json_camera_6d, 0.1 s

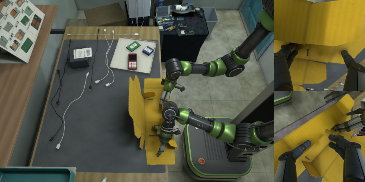R 150 66 1147, -21 89 41, -31 34 -89, 46, tips 0 -31 145, 12 32 147, -12 32 147. L 105 263 1087, -23 50 84, 9 87 -49, 121, tips 0 69 146, 12 -70 146, -12 -67 146. Base. Camera 1890, -1 -51 -86
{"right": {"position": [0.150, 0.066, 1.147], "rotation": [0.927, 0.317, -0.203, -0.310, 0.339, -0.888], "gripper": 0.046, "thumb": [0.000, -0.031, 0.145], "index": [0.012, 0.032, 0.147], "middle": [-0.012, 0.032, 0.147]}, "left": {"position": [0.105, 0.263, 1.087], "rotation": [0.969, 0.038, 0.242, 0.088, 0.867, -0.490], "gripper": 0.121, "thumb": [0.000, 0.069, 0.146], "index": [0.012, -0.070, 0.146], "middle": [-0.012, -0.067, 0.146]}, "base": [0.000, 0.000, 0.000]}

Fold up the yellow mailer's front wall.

{"right": {"position": [0.144, 0.071, 1.158], "rotation": [0.931, 0.310, -0.192, -0.294, 0.327, -0.898], "gripper": 0.078, "thumb": [0.000, -0.061, 0.145], "index": [0.012, 0.033, 0.147], "middle": [-0.012, 0.033, 0.147]}, "left": {"position": [0.108, 0.274, 1.103], "rotation": [0.972, 0.030, 0.235, 0.095, 0.858, -0.504], "gripper": 0.106, "thumb": [0.000, 0.058, 0.149], "index": [0.012, -0.036, 0.151], "middle": [-0.012, -0.067, 0.147]}, "base": [0.000, 0.000, 0.000]}
